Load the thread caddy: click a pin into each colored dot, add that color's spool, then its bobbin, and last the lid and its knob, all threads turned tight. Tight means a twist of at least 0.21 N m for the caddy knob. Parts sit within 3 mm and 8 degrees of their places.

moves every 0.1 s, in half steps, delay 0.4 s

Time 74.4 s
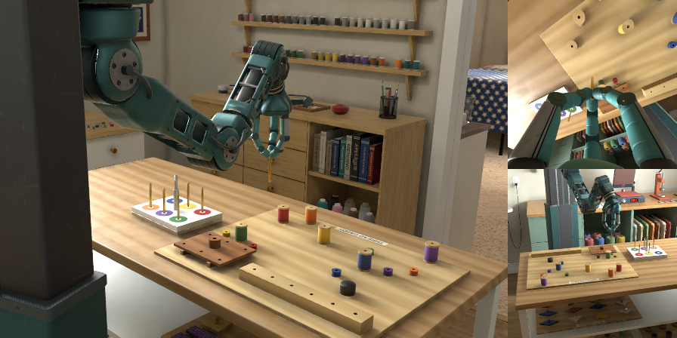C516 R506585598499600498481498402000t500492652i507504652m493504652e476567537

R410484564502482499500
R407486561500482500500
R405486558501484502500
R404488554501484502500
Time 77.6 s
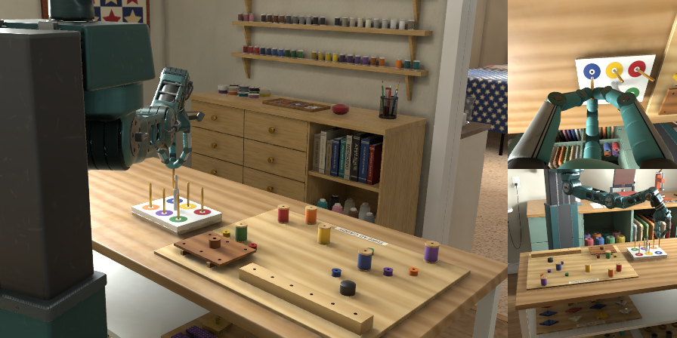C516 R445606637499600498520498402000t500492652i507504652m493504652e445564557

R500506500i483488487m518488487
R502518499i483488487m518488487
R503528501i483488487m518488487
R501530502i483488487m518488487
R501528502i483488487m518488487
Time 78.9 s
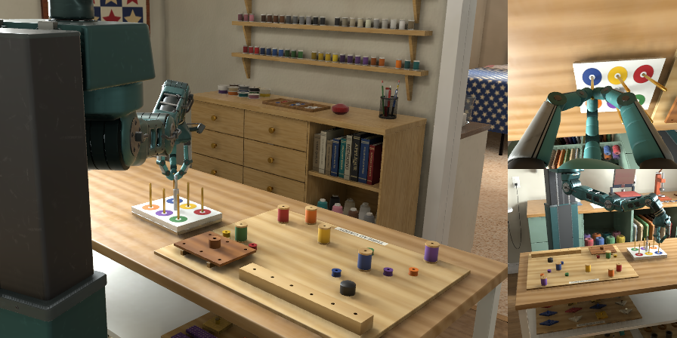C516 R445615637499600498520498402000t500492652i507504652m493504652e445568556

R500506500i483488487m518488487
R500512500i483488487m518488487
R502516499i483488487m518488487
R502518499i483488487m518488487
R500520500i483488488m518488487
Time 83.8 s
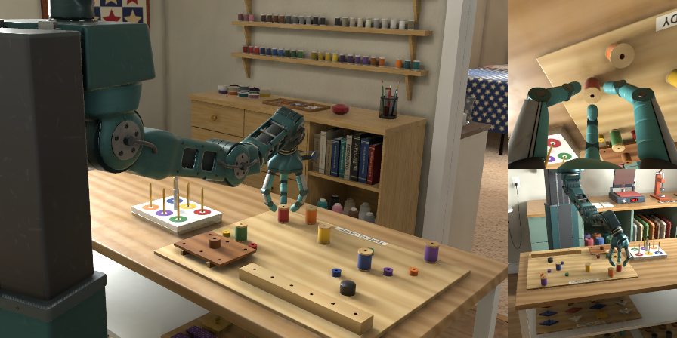C516 R520627612500600500497500400042t500471652i525514652m475515653e484579540

Rt500505500i496498500m505497500
Rt500505500i496498500m505497500
Rt500500499i496498500m501500499
R500496500t500502499i498499499m504498498
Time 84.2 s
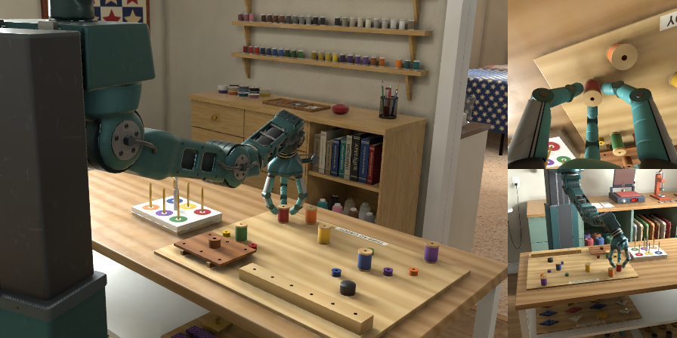C516 R520628612500600500497500400032t500476652i521512652m479512653e484579540

R500492500t500507497i493496497m509495496
R500482500t500511496i489494495m514492494
R500474500t500509497i491495496m511493495
R500468500
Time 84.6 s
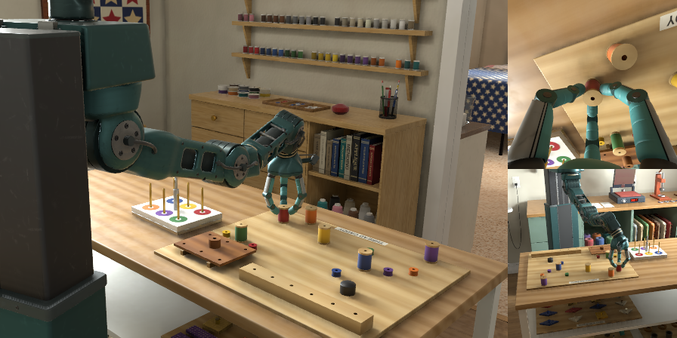C516 R520628612500600500497500400028t500478652i519511653m481511653e484579540

R500470500
R500482500
hold
hold
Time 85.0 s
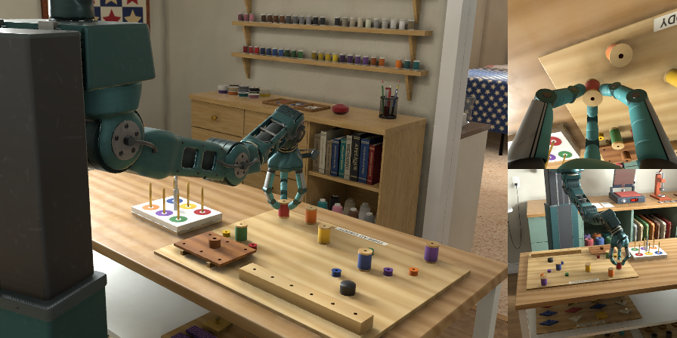C516 R520623612501600500497500400026t500479652i518511652m482510653e484578540

R481490502498498501500
R458480504498492501500
R434474505500486500500
R418474508500484500500
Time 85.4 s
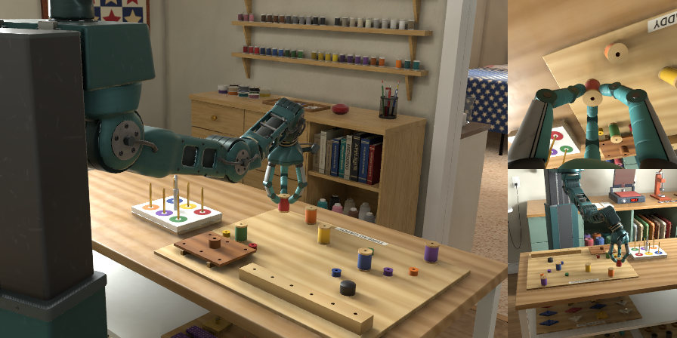C516 R520621612501600500497500400026t500479652i518511652m482510653e484577540

R409470508500482500500
R408464506500480500500m510493495
R408462506500480500500m511493495
R410462505500482500500m510493495
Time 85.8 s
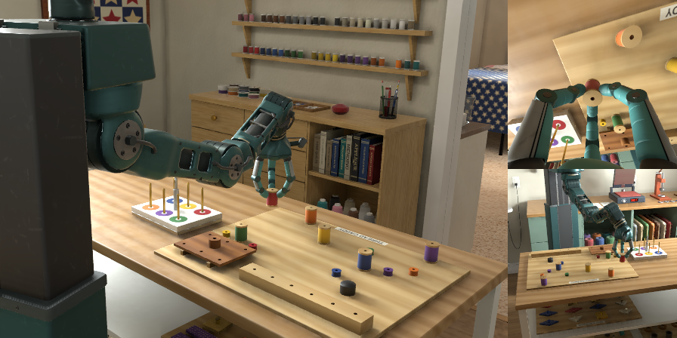C516 R508616613500600500506500400026t500479652i518511652m482510653e478581542

R411464502500482500500m510493495
R413468502498480501500m510493495
R422480502498482501500m510493495
R433490502501486502500
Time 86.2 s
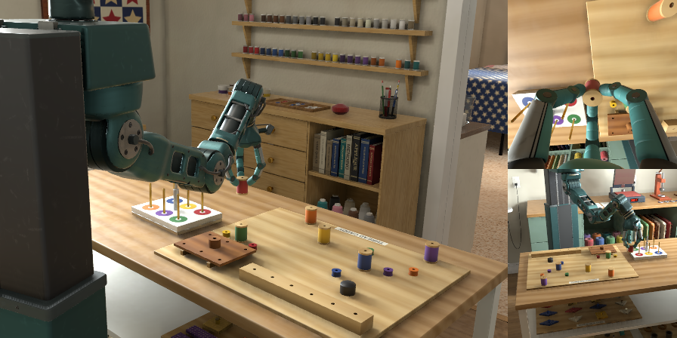C516 R488608615501600501520500402026t500479652i518511652m482510653e469584545

R450504501501488502500
R470510500500492500500
R485508500
Rm510493496
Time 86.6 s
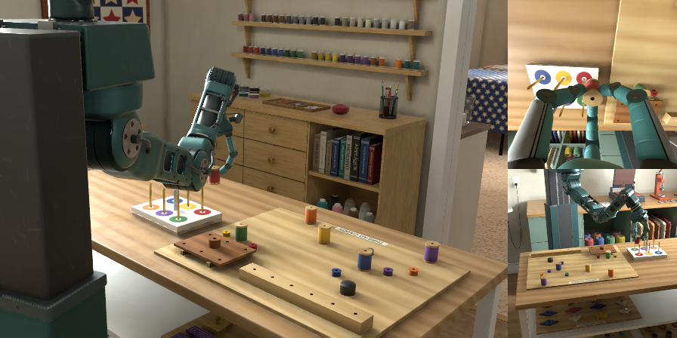C516 R471603615501600501533500405026t500479652i518511652m482510653e461585547

Rm510493496
Rm510493496
Rm510493495
R500508500m510493495
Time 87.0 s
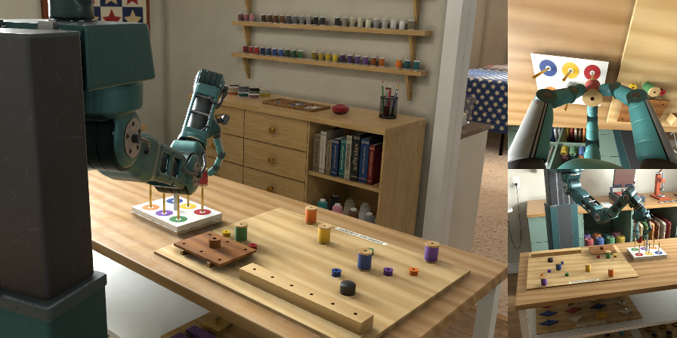C516 R466604615501600501536500407026t500479652i518511652m482510653e459586547

R499516498m510493495
R499518498m510493495
R500512500m510492495
Rm510492495
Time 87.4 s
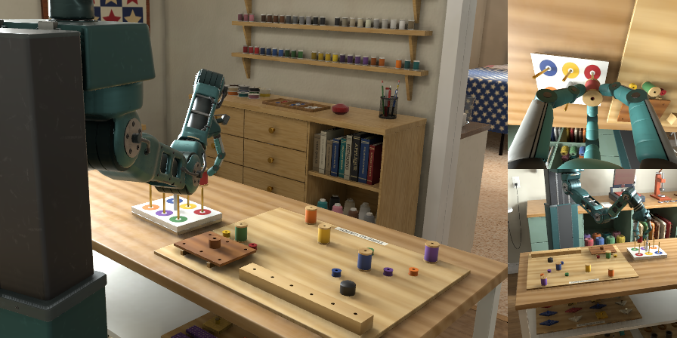C516 R466605615501600501536500407026t500479652i518511652m482511653e459587547

R500502500m510492495
Rm510492495
Rm510492495
R500502500m510492495
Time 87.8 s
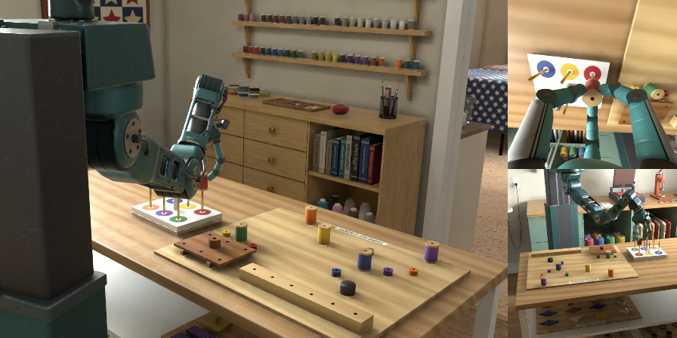C516 R466608615501600501536500407026t500479652i518511652m482510653e459589546

R500514500m510492495
R500530500m509492495
R502542499m509492495
R502548499m509492495
R500548500m509492495
R500542500m509492495
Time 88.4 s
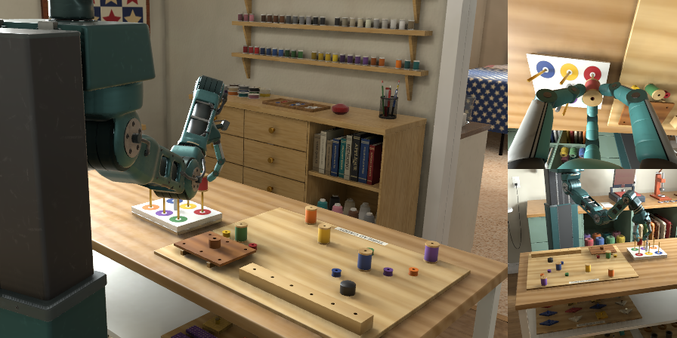C516 R466610615501600501536500407026t500479652i518511652m482510653e458590546

R500532500i492494496m509492495
R500520500t500506498i494496497m507494497
R500510500500498500500t500502499i498499499m502498499
R500502500t500499500i501500500m499500500
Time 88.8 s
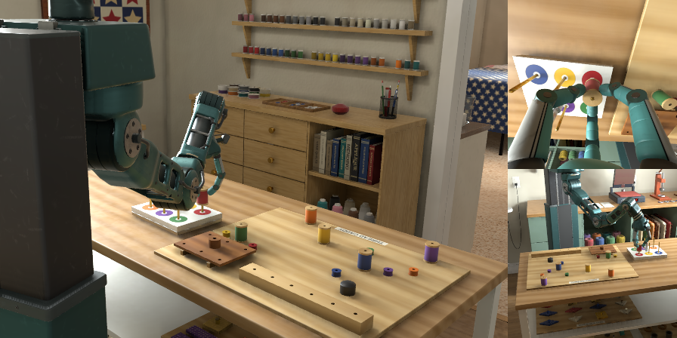C516 R467620615501600501536500407026t500479652i518511652m482510653e458596543

Rt500499500i501501500m499501500
Rt500498500i502501500m498501500
Rt500498500i502501500m498501500
Rt500496500i503502500m496502500
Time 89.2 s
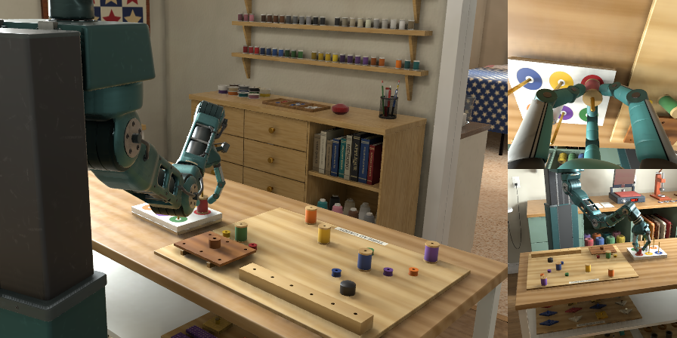C516 R467623615501600501537500407028t500478653i519511652m481511653e458597542

hold
hold
R500476500m499501499
R500450500
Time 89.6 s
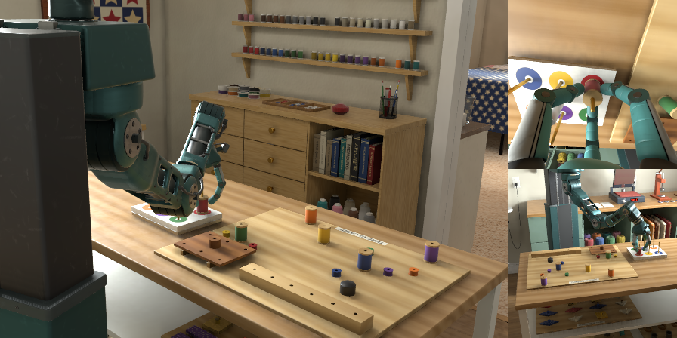C516 R467624615501600501537500407032t500476653i521512652m479512653e458597542

R500424500
R506410499500502500500t500498500i502501500m498501500
R530414500502512499500
R558432498502520499500i502501500
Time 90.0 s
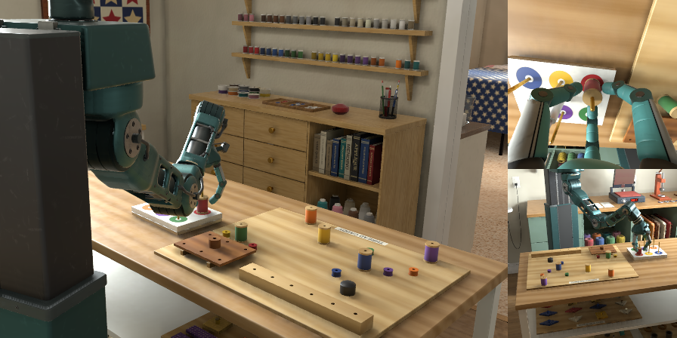C516 R467620615501600501537500407037t500473653i523513652m477513653e458594543

R582470498503528501500
R596506499503532501500
R601528496504532498500
R599534497503530497500
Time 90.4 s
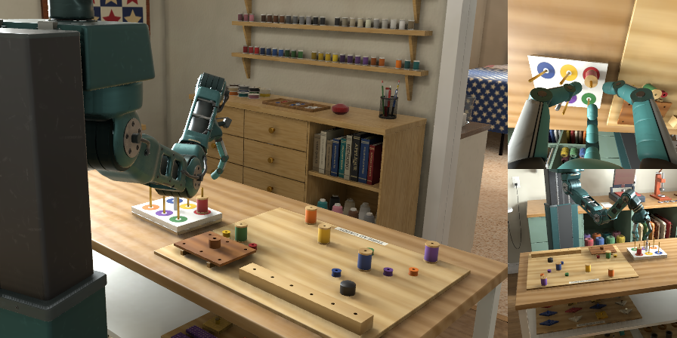C516 R471603615502600502531501405040t500472653i524514652m475514652e462585547

R597538496504530498500
R596538494504530498500
R597538492504530498500
R600536493505530496500
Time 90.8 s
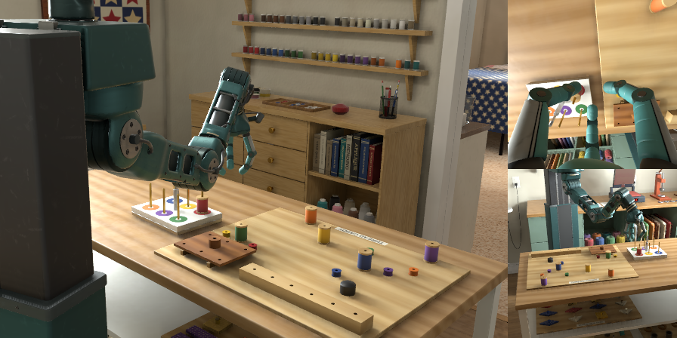C516 R491604615502600504509503400041t500471653i525514652m475514652e471584544

R597532492505528496500
R594528491504528498500
R585520490504524498500
R570516491503520497500
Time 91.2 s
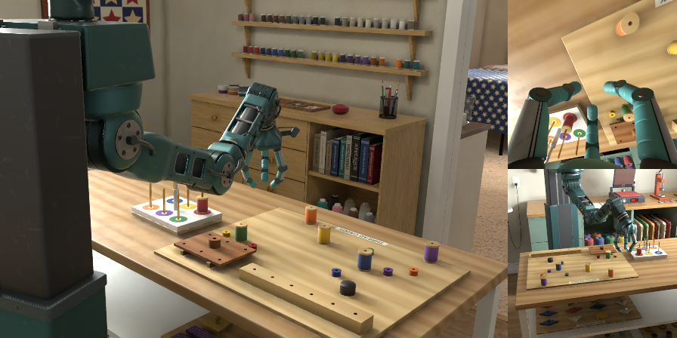C516 R512612613504600505486505401041t500471653i525514652m475515652e479583541

R552516494503516497500
R533516496504510498500
R517508499502504499500
hold
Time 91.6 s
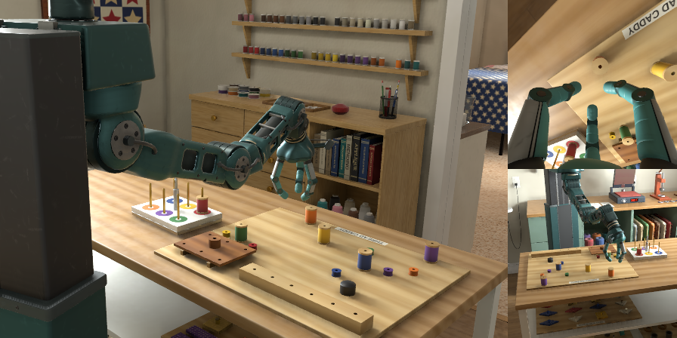C516 R532618611506600506468508406041t500471653i525514652m475515652e487578539

hold
hold
R499512503
R499526503
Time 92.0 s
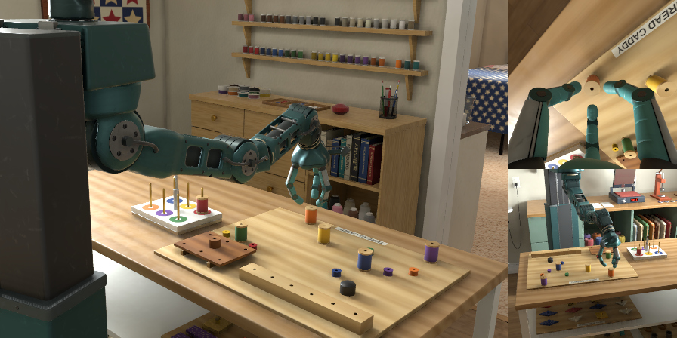C516 R538620610507600507462509408042t500471653i525514652m475515652e488575538

R499530503
R501526502
R501520502
R500514500t500504500i498499500m502499500
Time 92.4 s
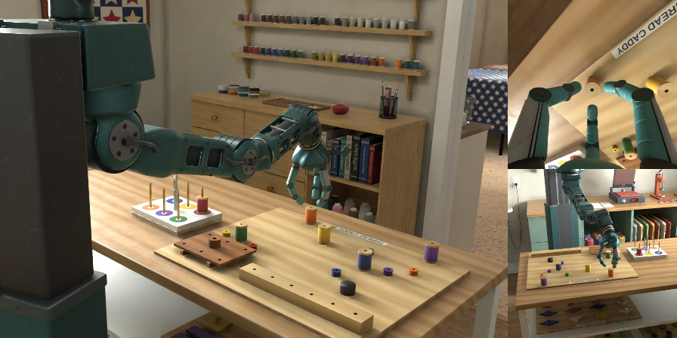C516 R538622611507599507462509408042t500471653i525514652m475515652e488576538

R500508500t500506500i496498500m504497500
Rt500506500
Rt500506500i496498500m504497500
Rt500506500i496498500m504497500
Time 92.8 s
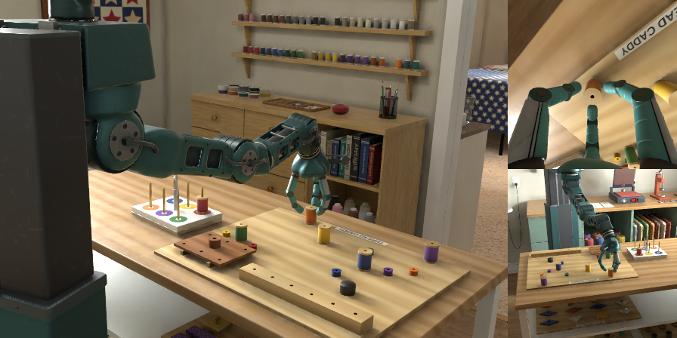C516 R538627611507599507462509408041t500471653i525514652m475515652e488576538

Rt500506500i496498500m504497500
Rt500501500i496497500m505497500
R500496500t500504498i496498498m504498498
R500492500t500508496i491495495m509495495
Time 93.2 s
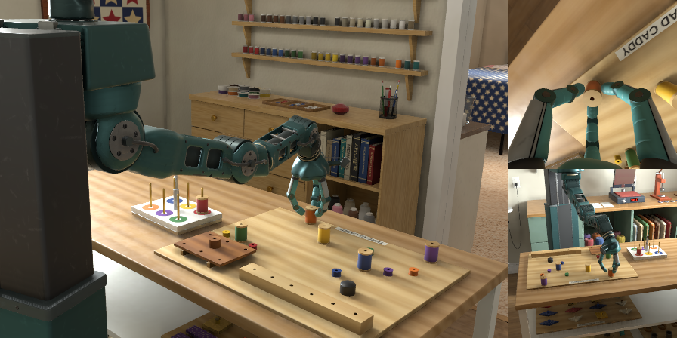C516 R538628611507599507462509408030t500479653i521512652m479512653e488576538

R500484500t500512494i486492492m514492492
R500474500
R500468500
R500470500
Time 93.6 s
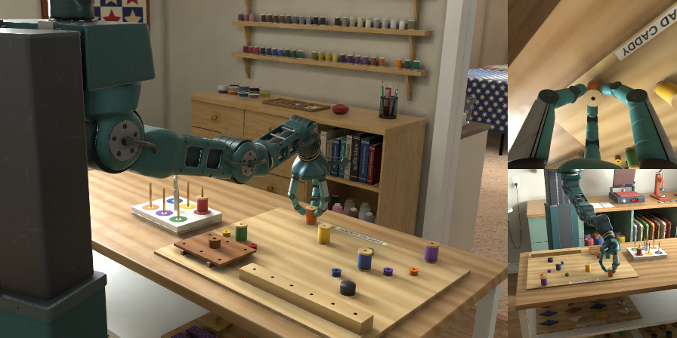C516 R538627611507599507462509408027t500481653i520511653m481511653e488576538

R500482500
R500492500
hold
hold
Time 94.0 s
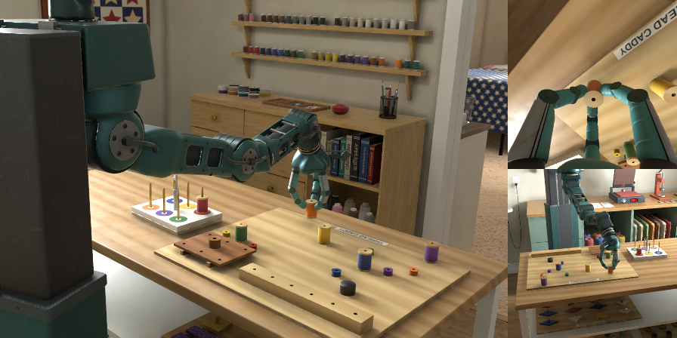C516 R538622611507599507462509408025t500482652i519511652m481511652e488575538

R476492504500494500500
R449482509500488500500
R421480515500480500500
R403480519498476501500
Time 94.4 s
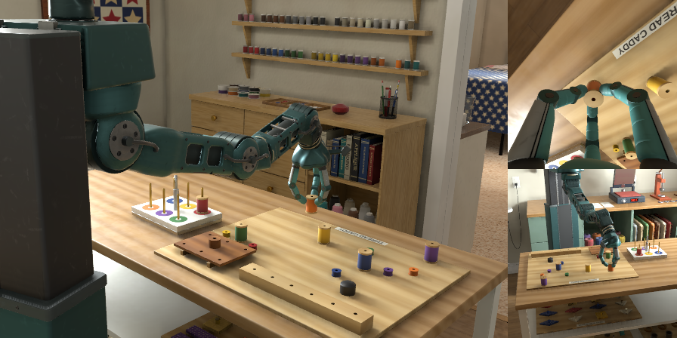C516 R538620611507599507462509408025t500482652i519511652m481511652e488574538

R394478519498472501500
R394472517498470501500
R394468517498472501500
R394464517498472501500
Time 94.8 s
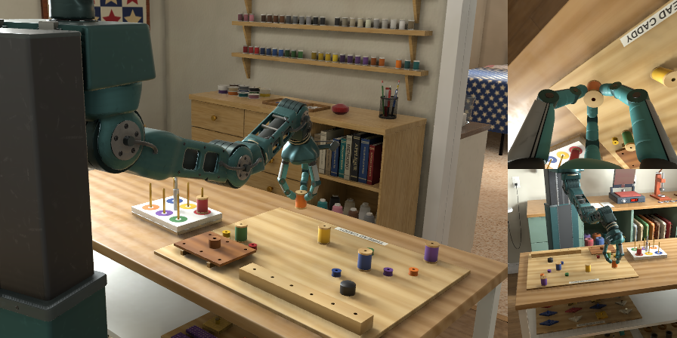C516 R526617614507599508472510404025t500482652i519511652m481511652e482582540

R396462513498470501500
R396460512498470501500
R396460512499470503500
R397460509499472503500
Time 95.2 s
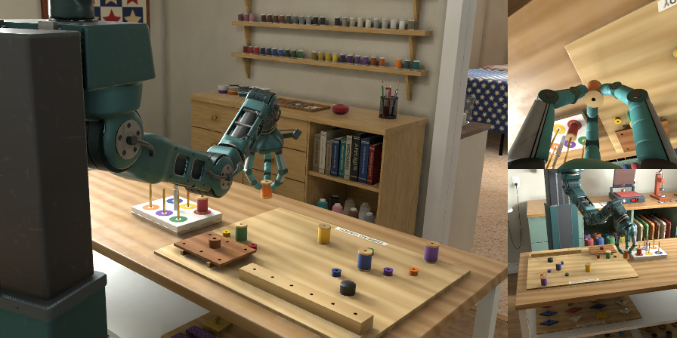C516 R503611618505600508493509401025t500482652i519511652m481511652e472586543

R395460510500470500500
R392464509500470500500
R391474507498468501500
R391482505498468501500
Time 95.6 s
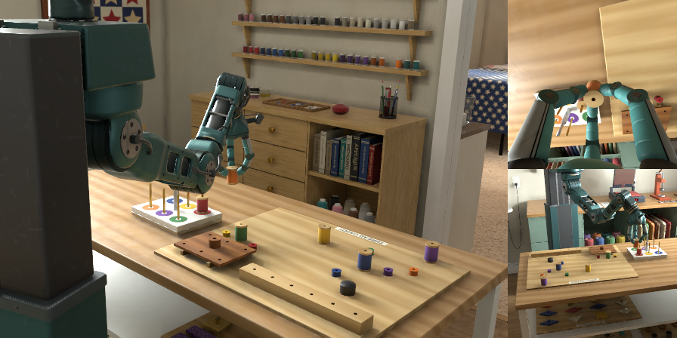C516 R480602620503600508515508402025t500482652i519511652m481511652e463584547

R391496505498468501500
R394510503498470501500
R409524501501474502500t500510496i486493494m514493493
R428536501501480502500
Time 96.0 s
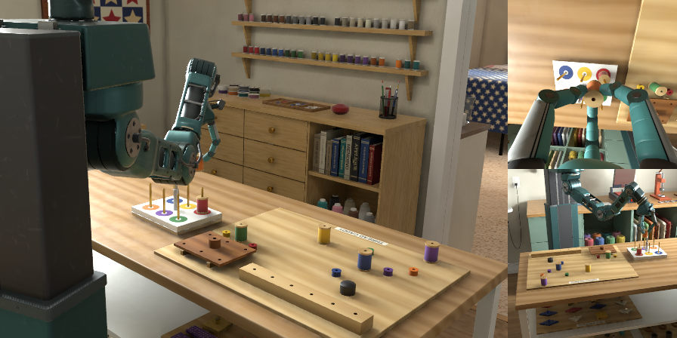C516 R457595622501600509538507408025t500482652i519511652m481511652e452581551

R456540500500486500500
R478536499500492500500
R491520500
R498506501
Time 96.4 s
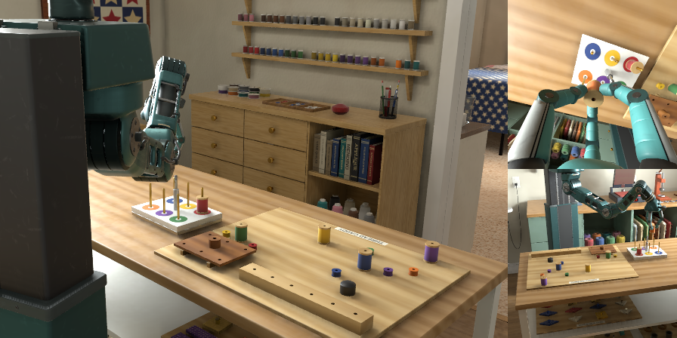C516 R434600623499600508557507418025t500482652i519511652m481511652e443583551

hold
hold
R502508499
R502514499
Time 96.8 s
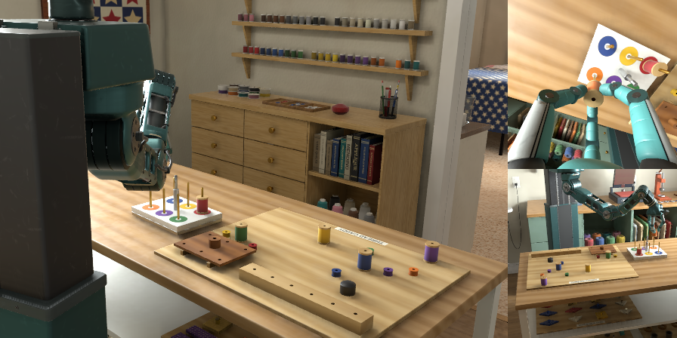C516 R431604623499600508560507421025t500482652i519511652m481511652e441586550

R502516499
R500512500i486493494m515493493
Ri486493494m515493493
R500502500i486493494m515493493
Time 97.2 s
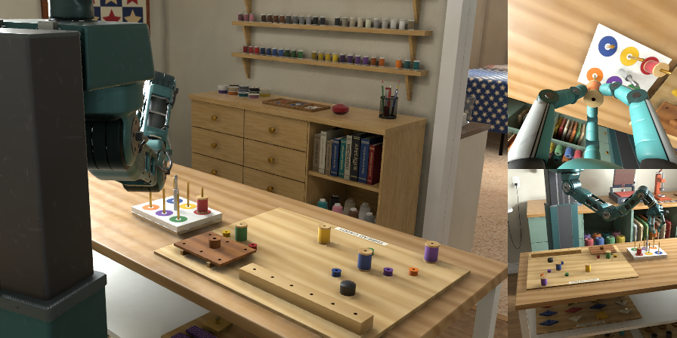C516 R431606623499600508560507420025t500482652i519511652m481511652e441587550

Ri486493493m515493493
Ri486493493m515493493
R499502498i486493493m515493493
R499514498i486494494m515493493
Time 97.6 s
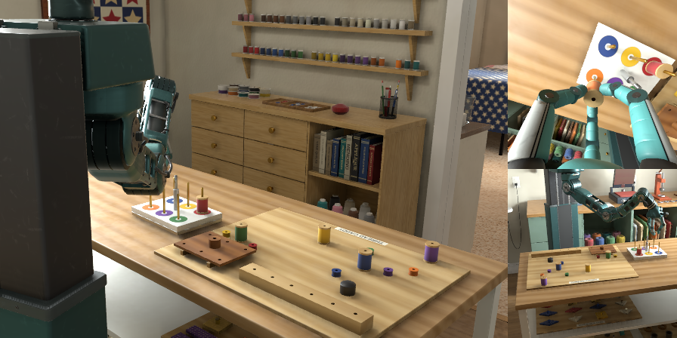C516 R431608623499600508560507420025t500482652i519511652m481511652e441588549

R500530500i486494494m515493493
R500542500i486494494m515493493
R500548500i486494494m515493493
R500548500i486494493m515493493
R500542500i486494493m515493493
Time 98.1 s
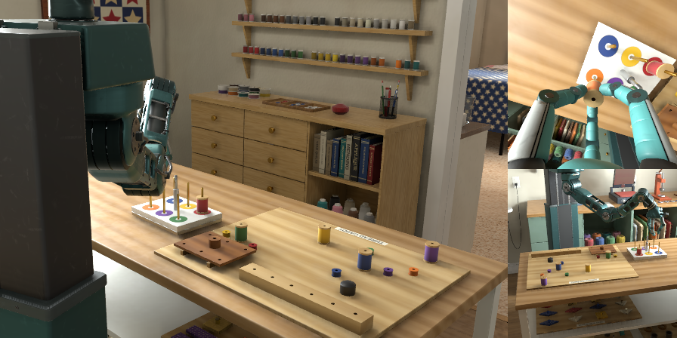C516 R431610623499600508560507420025t500482652i519511652m481511652e441590548

R500532500i486494493m515493493
R500520500t500507497i489495495m511495495
R500510500500498500500t500502499i496498499m504498499
R500502500t500499500i501500500m499500500
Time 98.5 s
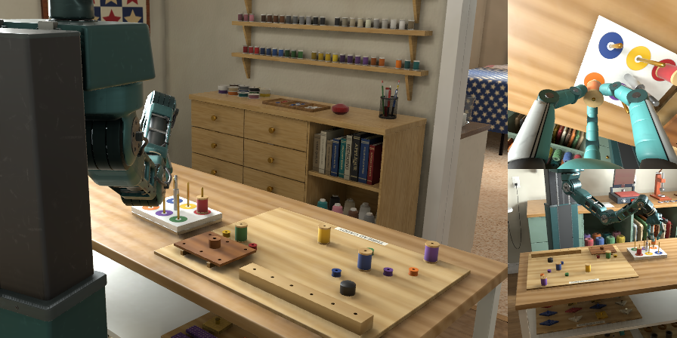C516 R431620623499600508560507420025t500482652i519511652m481511652e441595545

Rt500499500m499501500
Rt500498500i501501500m498501500
Rt500498500i502501500m498501500
Rt500493500i504502500m496502500
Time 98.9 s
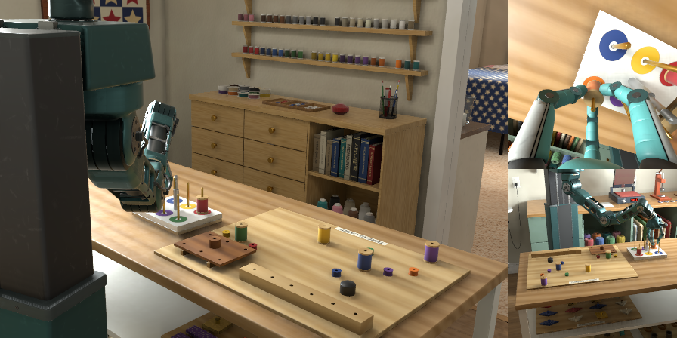C516 R431624623499600508561507421027t500481653i520512652m480511653e441596545

Rt500494500i504502500
Ri502501500m499501500
R500496500
R500476500
R500450500
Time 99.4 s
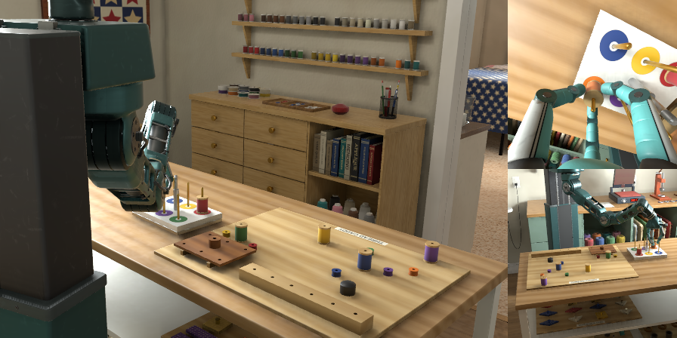C516 R431624623499600508561507421034t500476653i523513652m478513653e441596545

R502424499
R508408499t500497500i501501500m498501500
R532412492500506500500
R559430485500512500500t500498500
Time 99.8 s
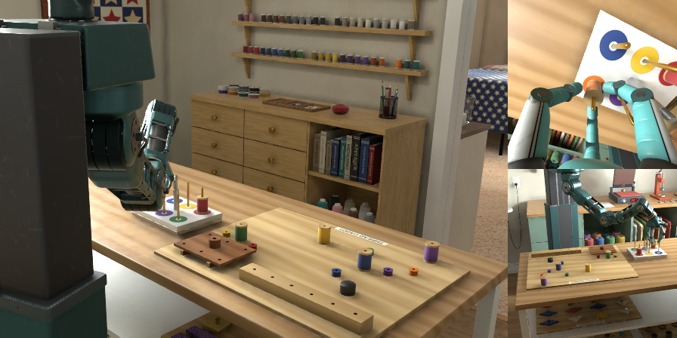C516 R431620623499600508561507421038t500473653i524514652m477513653e441594546

R583462476500518500500
R595494473500520500500
R601512470498522501500
R601516470500522500500
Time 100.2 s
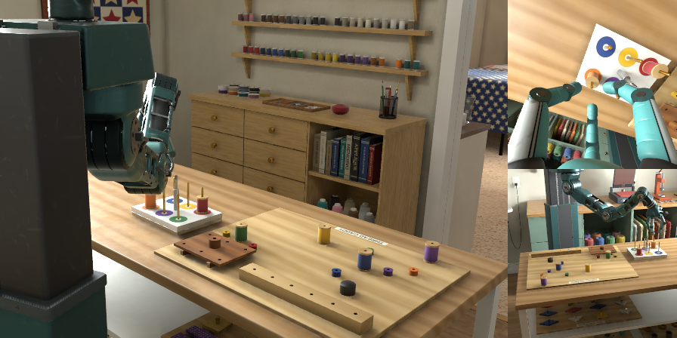C516 R435603622499600508559507419041t500471653i525514652m476514653e445586550

R600518469500522500500
R599520467500522500500
R598522465500524500500
R598524465500524500500
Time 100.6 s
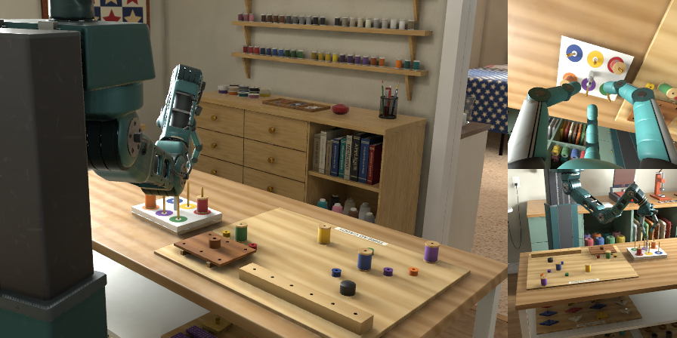C516 R456601616500600509545508411042t500471653i525514652m475514653e456590546

R596524464500522500500
R596524464500522500500
R595524462501522497500
R597524461501522497500
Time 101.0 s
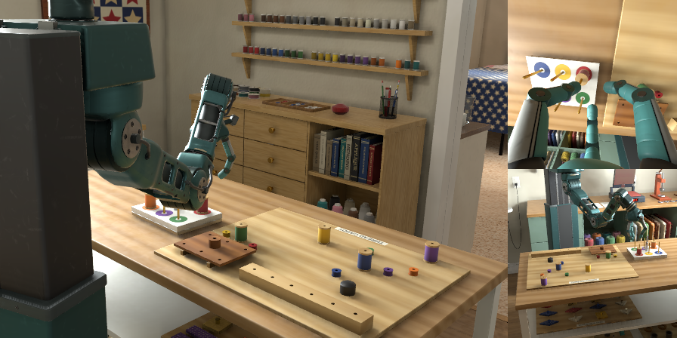C516 R477605608501600509529508405042t500471653i525514652m475514653e466595540

R596522459500524500500
R595522458500524500500
R595520458500522500500
R594518456500522500500
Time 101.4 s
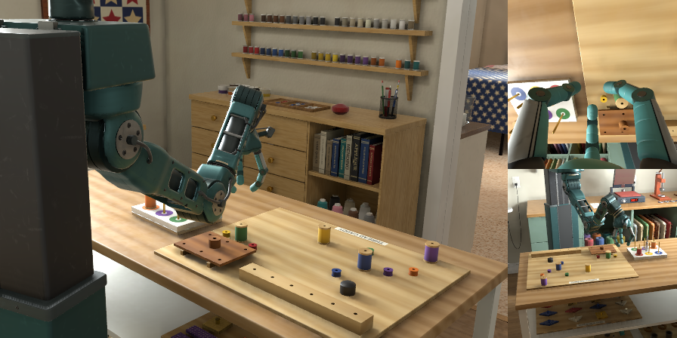C516 R498611600503600509513509401042t500471653i525514652m475514653e475599533

R593514454501522497500
R589512454501522497500
R579512460500518500500
R566512466500516500500
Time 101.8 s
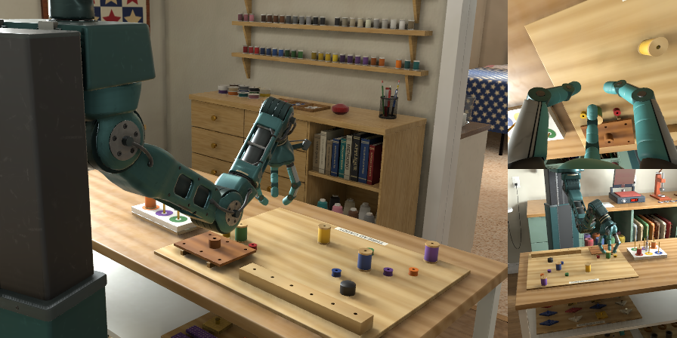C516 R519615591504600509496509400042t500471653i525514652m475514653e484599526

R548512474499512498500
R530514484501508497500
R514508492
R504504498
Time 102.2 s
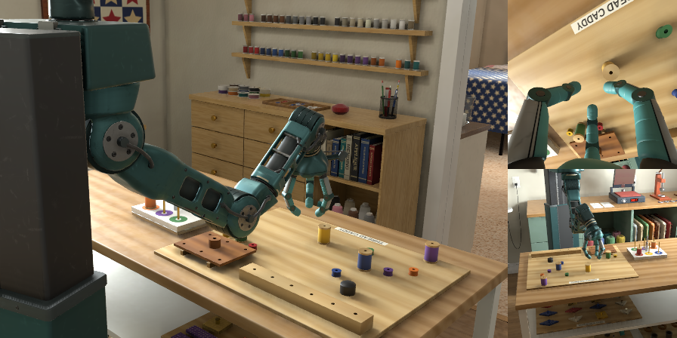C516 R537618581505600508481509402042t500471653i525514652m475514653e491598521

hold
R500500500
R500500500
R500510500
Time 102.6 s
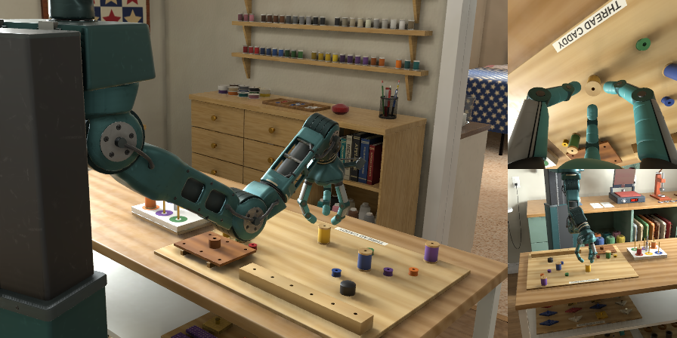C516 R543620578506599509476510403042t500471653i525514652m475514653e492599519

R501522502
R501528502
R501528502
R500522500
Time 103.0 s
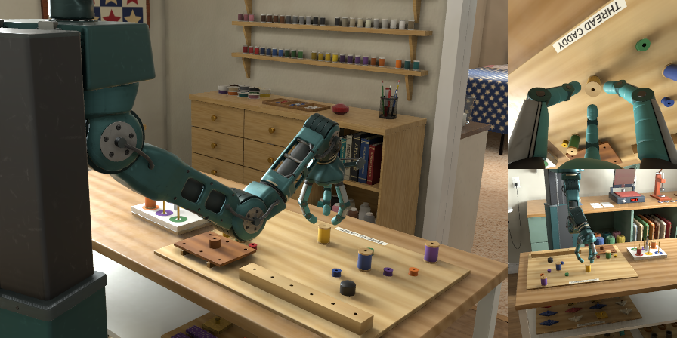C516 R543621578507599509477510403042t500471653i525514652m475514653e492599519

R500514500t500503500i498499500m503498500
R500506500t500505500i496498500m505497500
R500502500500498500500t500505500
Rt500505500i496498500m505497500
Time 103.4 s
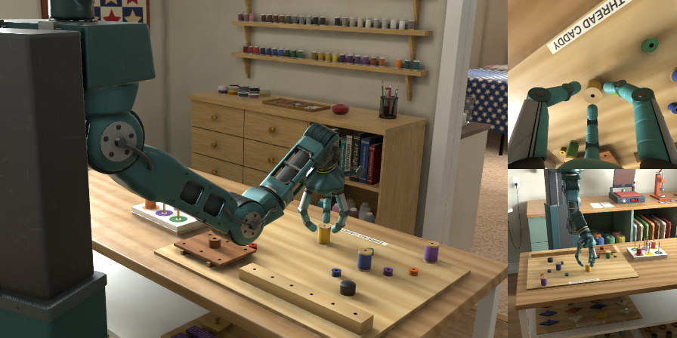C516 R543627579507599508477510403042t500471653i525514652m475514653e491601518

R500500500500500500500t500505500i496497500m505497500
Rt500505500i496498500m505497500
Rt500505500i498499500m501500500
R500496500t500504498i495497497m505497497
